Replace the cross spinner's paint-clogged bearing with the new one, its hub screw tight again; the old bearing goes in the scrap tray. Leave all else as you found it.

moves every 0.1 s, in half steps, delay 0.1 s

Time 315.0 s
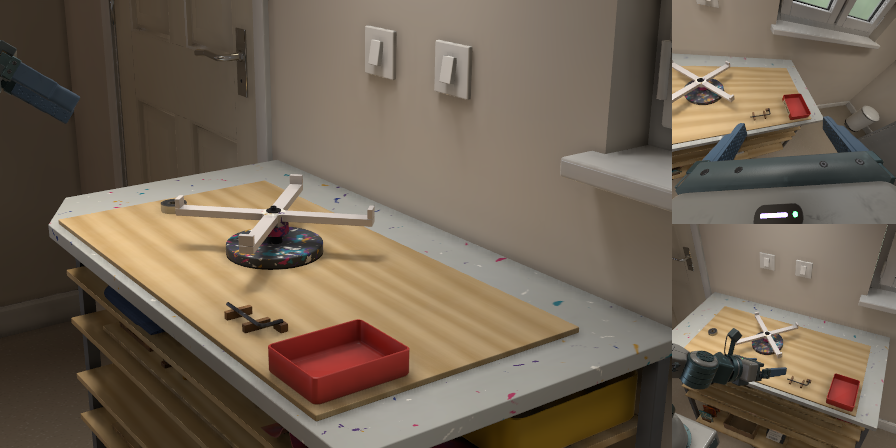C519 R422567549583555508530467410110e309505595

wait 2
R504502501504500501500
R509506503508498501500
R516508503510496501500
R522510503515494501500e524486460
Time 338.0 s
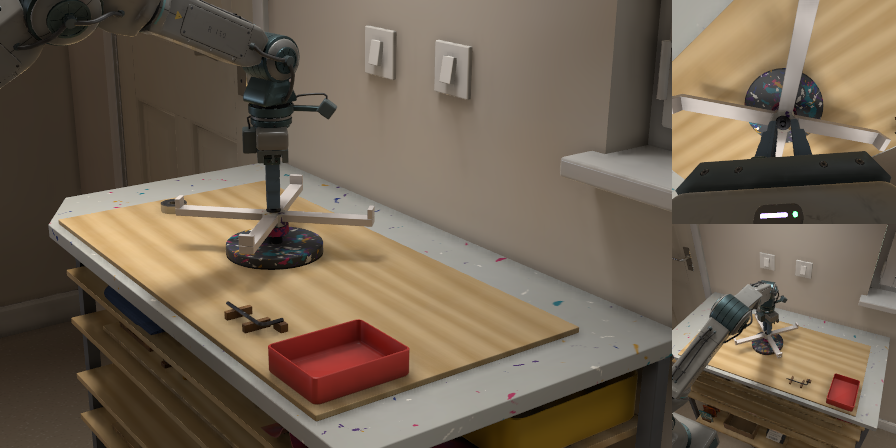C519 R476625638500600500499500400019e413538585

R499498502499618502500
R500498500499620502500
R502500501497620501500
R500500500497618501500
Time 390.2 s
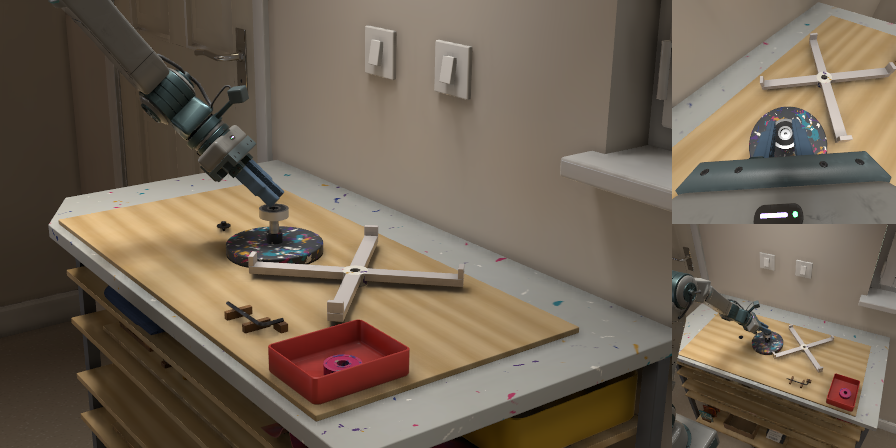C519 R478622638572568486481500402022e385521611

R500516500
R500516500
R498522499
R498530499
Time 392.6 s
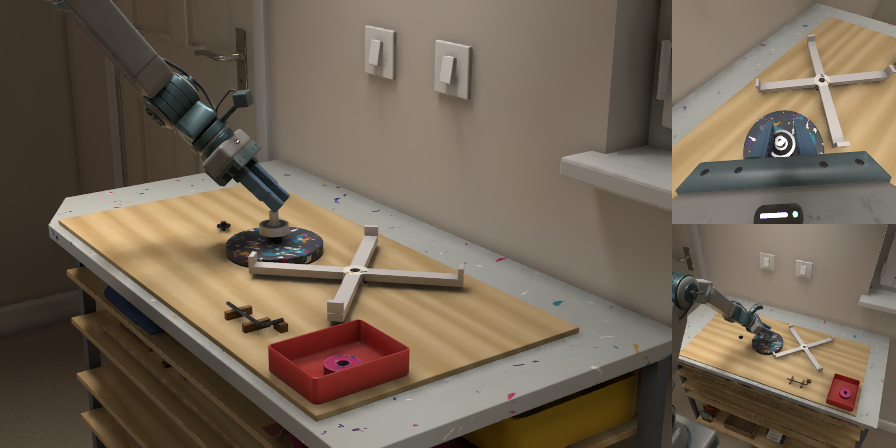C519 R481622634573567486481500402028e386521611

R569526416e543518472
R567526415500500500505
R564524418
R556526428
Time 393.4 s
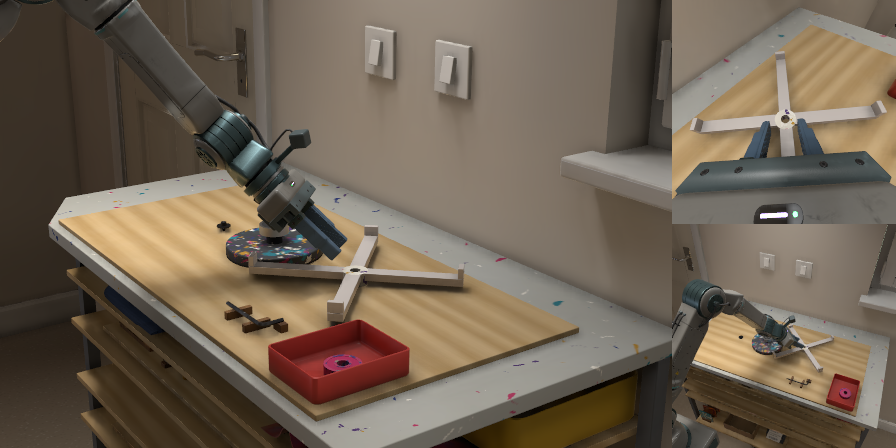C519 R502632607572568486481499402038e401529601

hold
hold
R501518498
R499534496500498500500
R499538496
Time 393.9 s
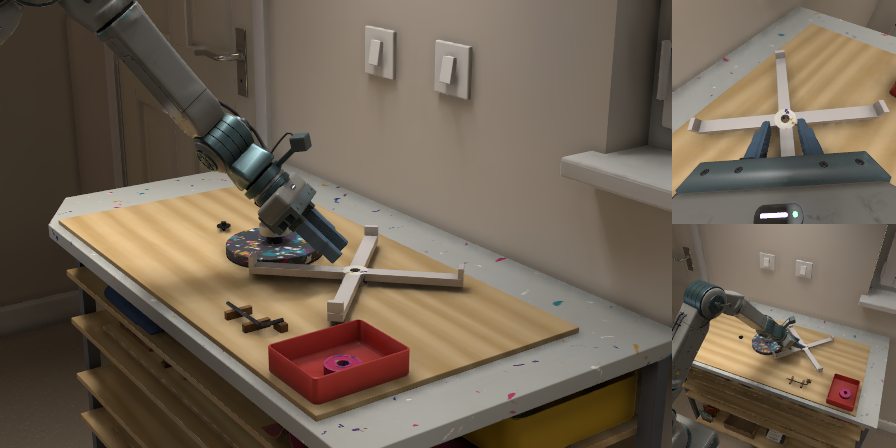C519 R502634607572567486481500402038e402530601

R499528497
R500516500
hold
R500500500
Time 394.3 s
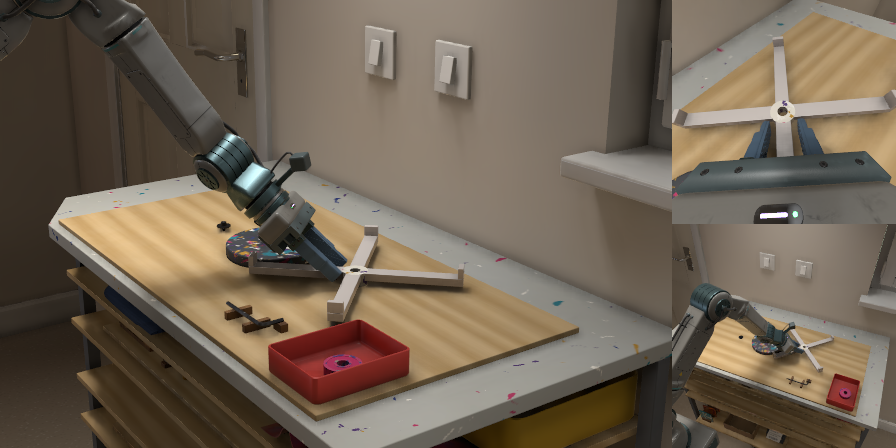C519 R502640606573568486482499402038e405533600

hold
R500500500500500500462
hold
hold
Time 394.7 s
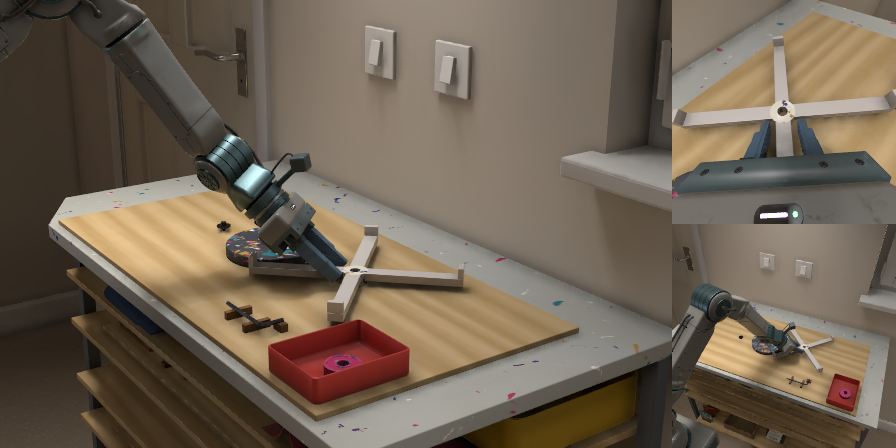C519 R502640606573567486482499402038e406534600

hold
R500498500
R500482500
R497460503
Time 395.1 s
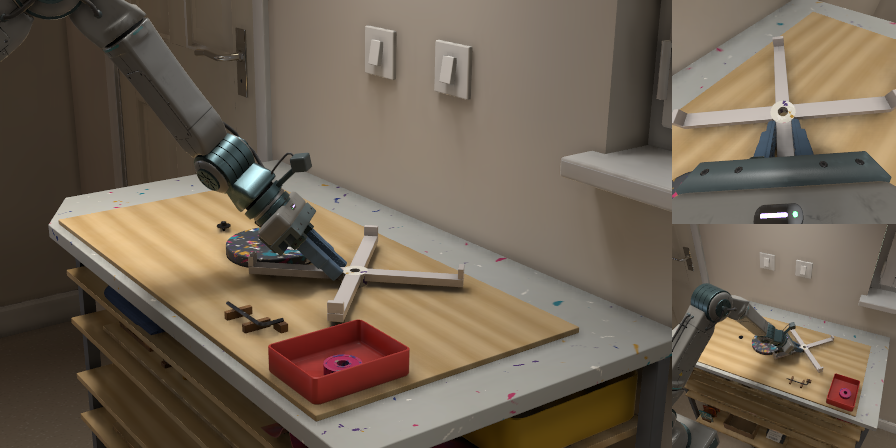C519 R502640606572568486482499402021e405534600

R483438518
R466430537501500498500
R444440559
R427456577
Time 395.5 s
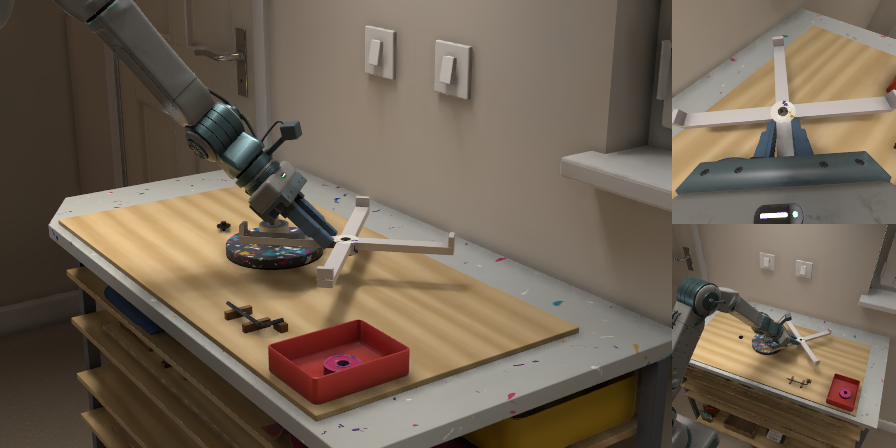C519 R497627611573567487482500402021e398527602

R420464587
R418466586
R420468581500502500500
R428476575
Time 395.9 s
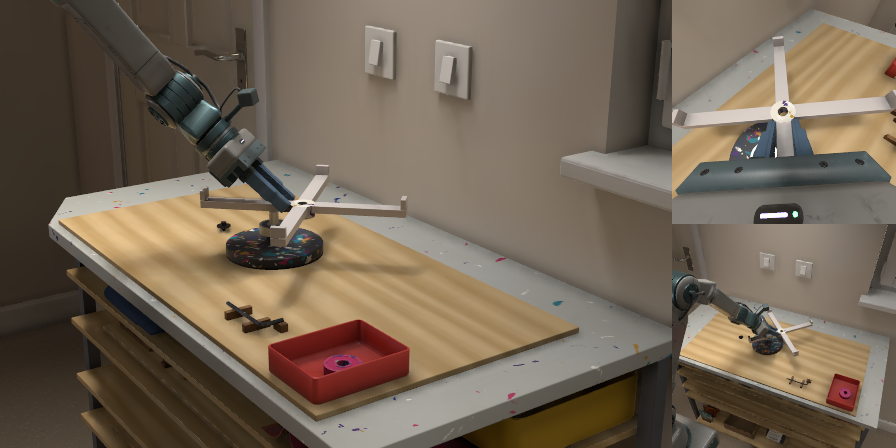C519 R480620629573567486482500402021e386519607

R448498554
R470520532
R489520513
hold
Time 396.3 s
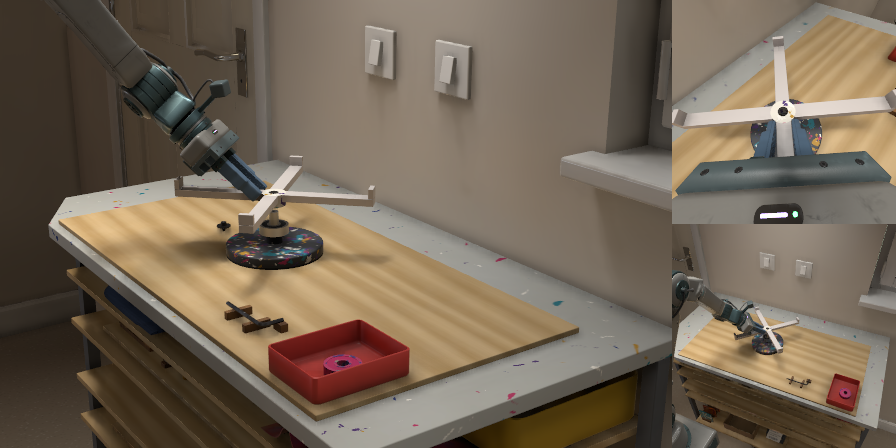C519 R471621639572567486481500402021e380518611

hold
hold
R500500500
R501502498
R501506498
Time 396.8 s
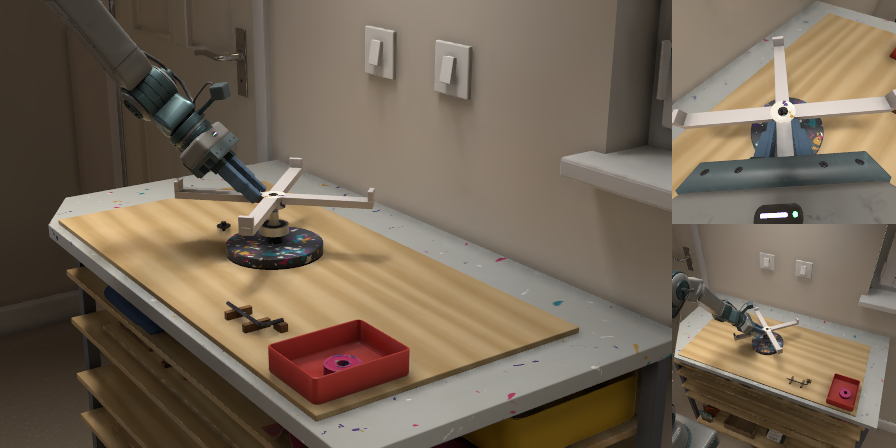C519 R471621639572567486481500402021e381518611

R501508498
R498508499
R498508499
R500510500
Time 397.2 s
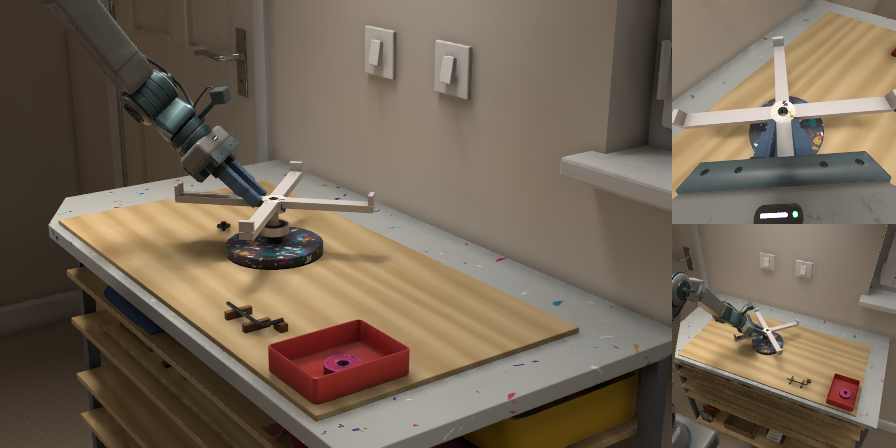C519 R471622639572567486481500402021e381519612

R500510500
R500510500
R498510499
R501510498
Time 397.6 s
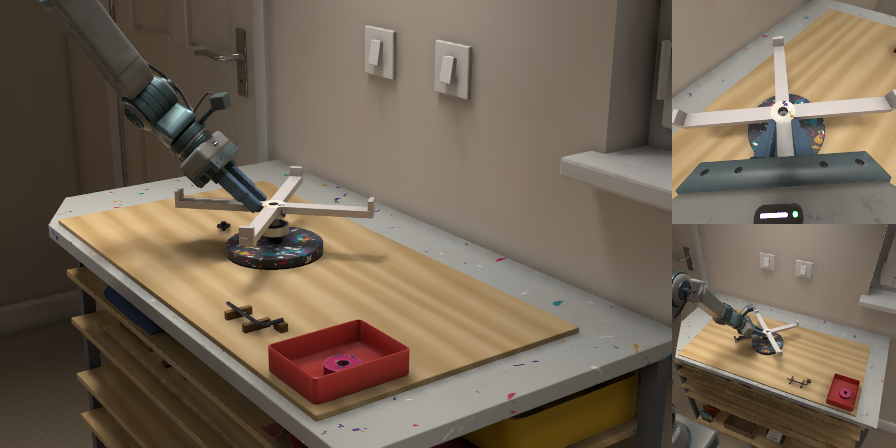C519 R471625639572567486481500402021e382520613

R501510498
R500510500
R500510500
R500508500
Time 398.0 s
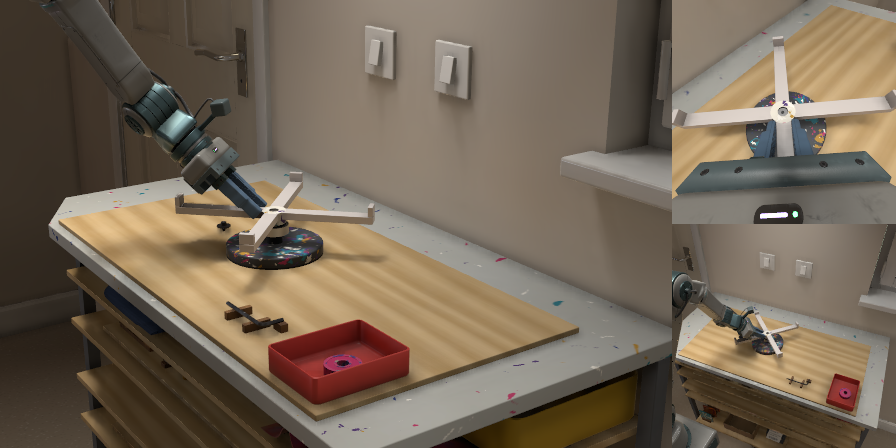C519 R471627639573567486481500402021e383521614

R498506499
hold
hold
R500500500500500500500
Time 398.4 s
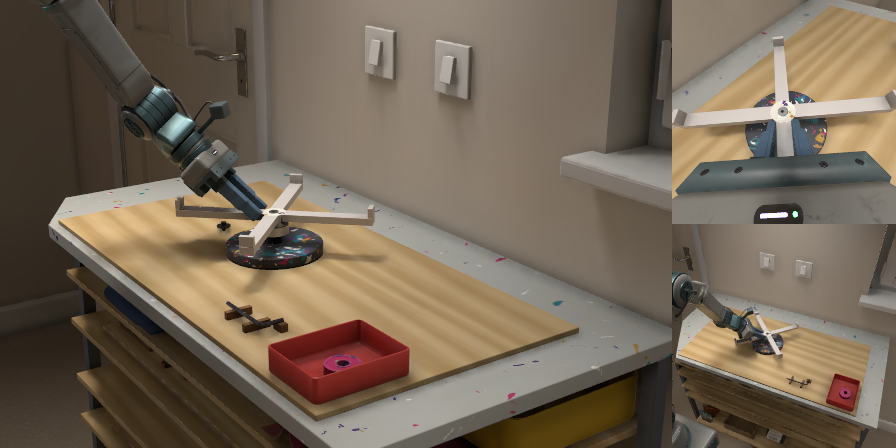C519 R471628639573567486481500402021e383522615

hold
hold
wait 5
R500498500500500500517
R500500500
